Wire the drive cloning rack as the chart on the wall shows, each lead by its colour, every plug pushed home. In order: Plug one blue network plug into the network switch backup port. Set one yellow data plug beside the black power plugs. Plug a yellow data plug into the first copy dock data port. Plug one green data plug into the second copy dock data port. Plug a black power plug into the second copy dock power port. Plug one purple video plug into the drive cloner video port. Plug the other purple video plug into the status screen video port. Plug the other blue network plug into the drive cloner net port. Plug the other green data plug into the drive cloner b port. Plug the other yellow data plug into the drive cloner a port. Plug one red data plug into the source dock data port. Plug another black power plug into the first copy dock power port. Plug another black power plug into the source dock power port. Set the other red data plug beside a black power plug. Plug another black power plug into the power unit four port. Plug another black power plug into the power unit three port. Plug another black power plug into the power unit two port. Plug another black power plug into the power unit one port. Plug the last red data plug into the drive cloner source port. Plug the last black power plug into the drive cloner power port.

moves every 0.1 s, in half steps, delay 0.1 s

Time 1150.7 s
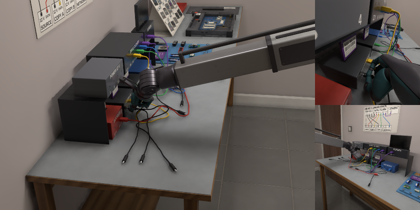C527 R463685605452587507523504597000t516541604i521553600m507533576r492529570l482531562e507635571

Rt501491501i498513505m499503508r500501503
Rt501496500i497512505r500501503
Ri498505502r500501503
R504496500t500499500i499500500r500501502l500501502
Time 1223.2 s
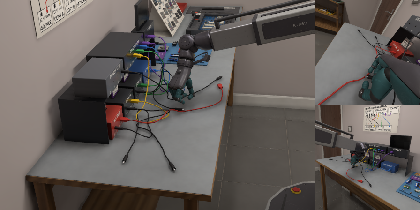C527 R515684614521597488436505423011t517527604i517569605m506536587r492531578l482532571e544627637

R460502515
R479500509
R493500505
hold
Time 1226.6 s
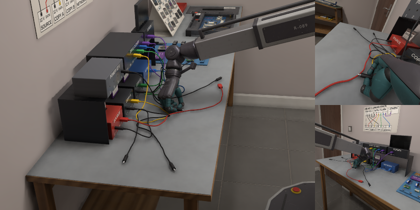C527 R507693613530593481436505423000t518535604i519560604m506536587r492531578l482532571e530638640

Rt501511494i502489494m500499496r500499496l501500497
Rt502518489i504483488m500498496l502499496
R501504503t502520488i504483488m500498496r500499496
R500506500t502520487i504484488m500498496r500499496l502499496
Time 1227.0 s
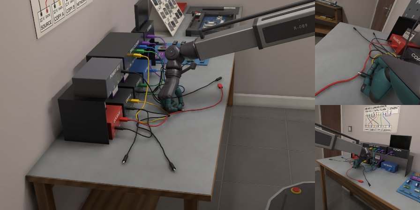C527 R507693613530593481436505423000t518536604i519556602m506535583r492531576l483531567e530638640

R500508500m500498496r500499496l501499496
Rm500499496r500499496l501499496
Rt502520487m500499496r500499496l501499496
Rm500499496r500499496l501500497
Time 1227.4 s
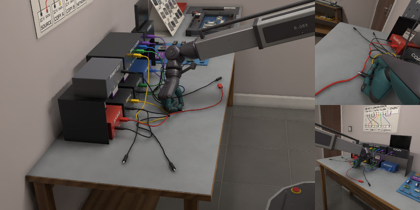C527 R508693613530593481436505423000t518537604i519556602m506533579r492530572l483530563e530638640

Ri504484489m500499496r500499496l501500497
Rm500499496r500499496
R500500500m500499496r500499496l500500498
R500486500
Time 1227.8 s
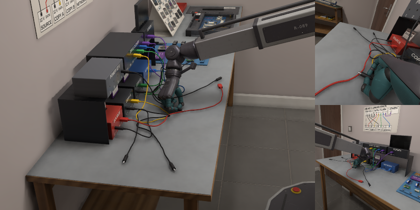C527 R508693613530593481436505423000t518537604i519556602m507532574r492528568l484530559e530638640

R500464500500502500500m500500497r500500497l500501499
R501442503500506500500t502516489i503487492r500500497l500501499
R501422503498510499500t501512493i502491495m500500497r500500497l500501499
R501406503498512499500t501511494i502492496m500500498r500500497
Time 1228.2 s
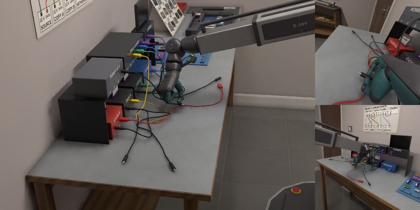C527 R508684613530593480434505425000t518537605i519556603m507532571r492528565l483531557e531632639

R499396502500514500500t501513492i502490494r500501498
R501390503500516500500t501515490i502488492m500501500
R499388497500520500500t502517488i501486490
R495390488500524500500t503518487i502485489
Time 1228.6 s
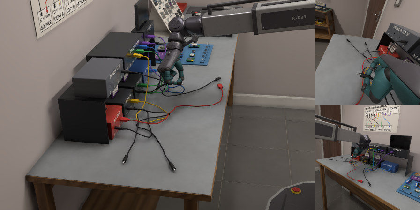C527 R507662613527594477426505433000t517537605i520556603m507532569r492529564l483531556e535613639

R486412475498530499500t503520485i503484487
R476444460498534499500t504521485i504483487
R470470450498538499500t503521485
R469484444499540502500
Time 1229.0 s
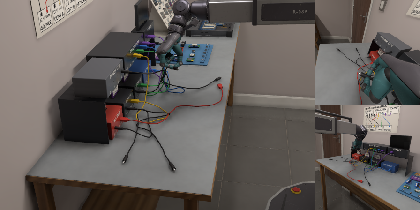C527 R505646607522593472415505448000t517537605i519556603m507533570r492529564l483531556e539598633

R470490443499540502500
R470490443499540502500
R467490444499542502500
R467490444499542502500
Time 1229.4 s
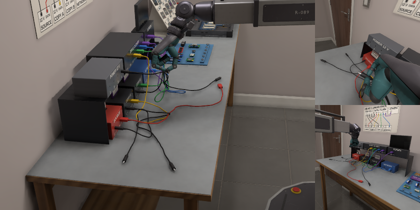C527 R497643594512593466402505478000t517537605i519556603m507533570r492529564l483531556e542595619

R470490443500540500500
R470490443500540500500
R470490443499540502500
R469490444501540503500
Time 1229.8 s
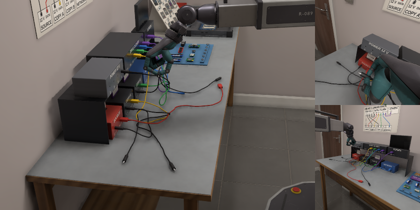C527 R491641583503593464400505504000t517537605i519556603m507533570r492529564l483531556e542594603

R469490444501540503500
R469488444500540500500
R472490462499540502500
R480496494499540502500
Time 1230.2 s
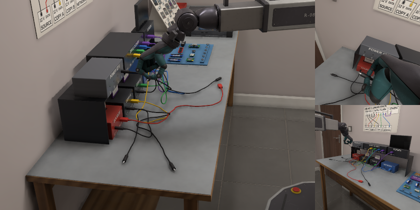C527 R484639570492593465406504532000t517537605i519556603m507533570r492529564l483531556e540592586

R485500515496540503500
R487502520496540503500
R487504520499542502500
R487504520499542502500
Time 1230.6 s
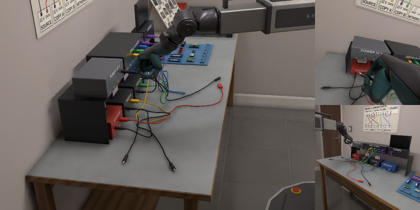C527 R480638571481592467419504558000t517537605i519556603m507533570r492529564l483531556e539592579

R487502520498540504500
R487502520498540504500
R488504518499540502500
R488504518499540502500
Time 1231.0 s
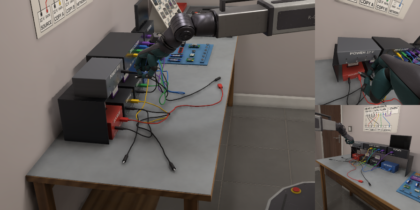C527 R476639575468591474442503581000t517537605i519556603m507533570r492529564l483531556e536593574

R487502520499540502500
R485502519501540503500
R485502519501540503500
R485502519501540503500
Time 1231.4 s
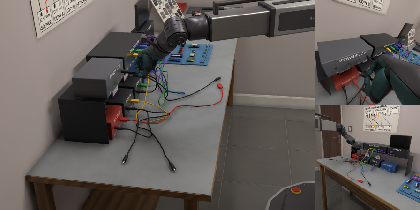C527 R473640579460590484468503595000t517537605i519556603m507533570r492529564l483531556e530594569

R487502520501540503500t502518487i504484488
R488502518501540503500t502519486i504483487
R486502517501538503500t502520485i504483486
R485504519501538503500
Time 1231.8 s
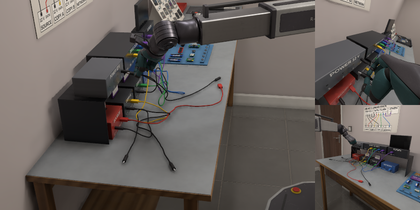C527 R470640583455589496497502600000t517537605i519556603m507533570r492529564l483531556e522595565

R483508518499534502500t501516489i503486490
R480514516499530502500t500511493i502490493m500499499r499500498l501500500
R479520514500520500500t500510494i502491494m500500499
R479526509
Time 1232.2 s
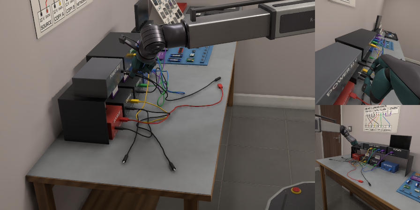C527 R467642587454588507520503598000t517537605i520556603m507532569r492529563l483531556e513597562

R486520506500502500500r500500499l500500501
Rt501510494
hold
R501500503
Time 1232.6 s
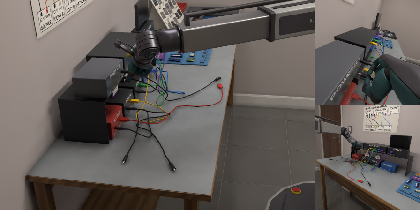C527 R464646588454588508522503598000t516537605i519556603m507532569r492529563l483531556e508600562

hold
hold
hold
hold
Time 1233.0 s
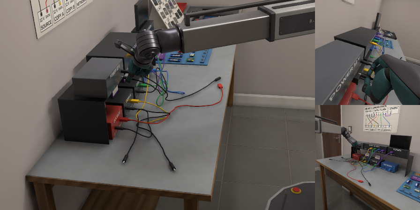C527 R464646588454589508522503598000t516537605i519556603m507532569r492529563l483531556e509600562

hold
hold
hold
hold
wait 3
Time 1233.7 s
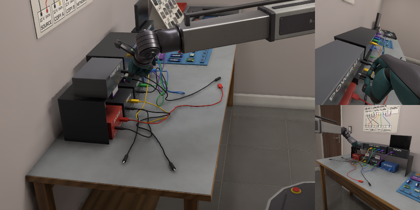C527 R464646588454589508522503598000t516537605i519556603m507532569r492529563l483531556e509600562

hold
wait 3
R495498504500506500500
R491498504502510501500
R488500505502512501500
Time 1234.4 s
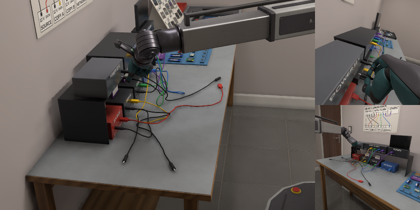C527 R464646588454589509523503597000t516537605i519556603m507532569r492529563l483531556e508600562

R490500506502512501500
R490500506500508500500
R491500504
R491500504
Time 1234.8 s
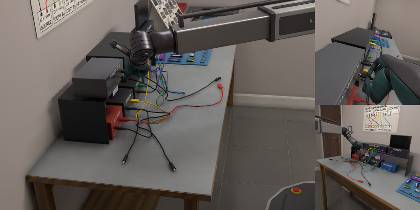C527 R462646589455588513531502595000t516537605i519556603m507532569r492529563l483531556e503601561

R493498505
R494498503t502511493i502491494m500500501l501500501
Rt503513492i502489493
Rt504515490i503487491
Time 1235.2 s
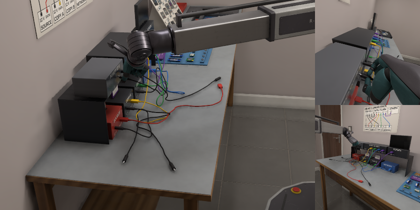C527 R461646589455588513531502595000t515537605i519556603m507532569r492529563l483531556e502601561

Rt504517489i503486490
Rt505518487i503485488
Rt505520485i504483487
hold
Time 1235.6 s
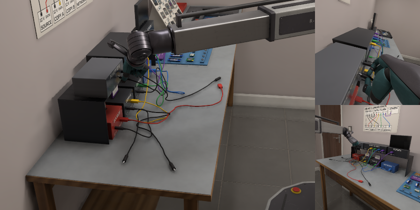C527 R461646589455588513531502595000t515537605i520556603m507532570r492529563l483531556e502601561

hold
R498494504
R496490503
R496490503
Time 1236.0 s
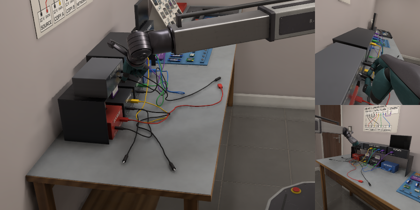C527 R461645589455588513531502595000t514537605i519556603m507532570r492529563l483531556e502601561

hold
R494496503502500505500
R491498504504500509500
R489498503503500511500
